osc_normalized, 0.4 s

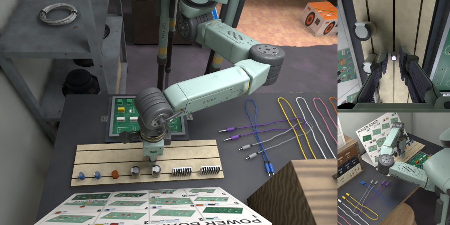R 748 -51 38, 0 0 -100, -97 -25 0, 22. Base. Camera 1051 11 694, -59 -5 -81, -18 98 6

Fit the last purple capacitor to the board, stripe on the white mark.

[0.000, 0.000, 0.000, 0.000, 0.000, 0.000, 1.00, 0.000, 0.000, 0.000]
